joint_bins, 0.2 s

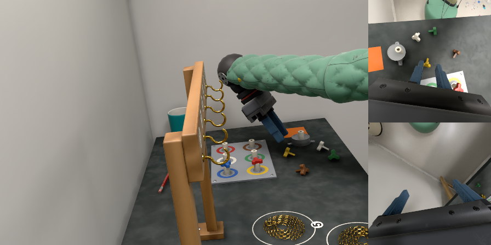R joints 127 20 -143 121 -71 44 -104, 637 -75 266, 0 0 -100, 0 100 0, 110. L joints 60 16 -41 37 59 -114 35, 940 273 64, -50 -19 -84, -38 92 2, 30. Torso joints 799. Camera 273 1121 499, 74 -59 -32, -66 -74 -15

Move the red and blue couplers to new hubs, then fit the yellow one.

128 128 128 128 128 128 128 255 129 129 120 129 135 130 125 69 128
